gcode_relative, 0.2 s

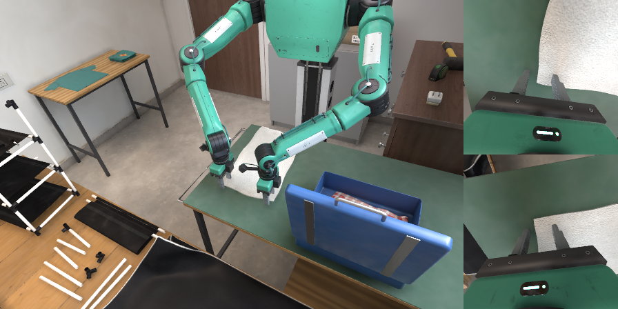R 662 -115 771, -2 0 -100, -100 -3 2, 47. L 659 84 770, -3 1 -100, -99 -10 2, 47. Base. Camera 1295 409 1610, -61 -45 -65, -51 85 -11

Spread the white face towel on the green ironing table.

T1 G91 G1 X0.2 Y0.1 Z-2.1
T2 G91 G1 X-0.7 Y0.3 Z-1.6
